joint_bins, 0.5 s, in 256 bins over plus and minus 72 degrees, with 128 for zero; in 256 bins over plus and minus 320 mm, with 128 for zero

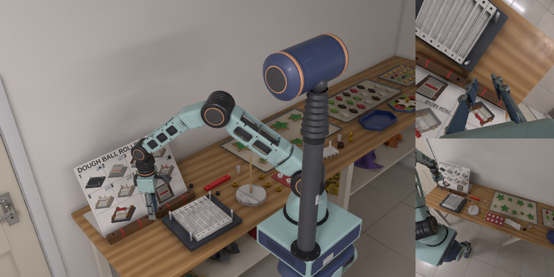R joints -36 46 -5 83 5 50 -17, 513 311 110, 0 0 -100, -72 69 0, 39. Torso joints 447. Base. Camera -659 923 1210, 68 -52 -52, -64 -77 -6

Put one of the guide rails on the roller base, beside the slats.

133 156 143 78 113 150 76 77 128 128 128 128
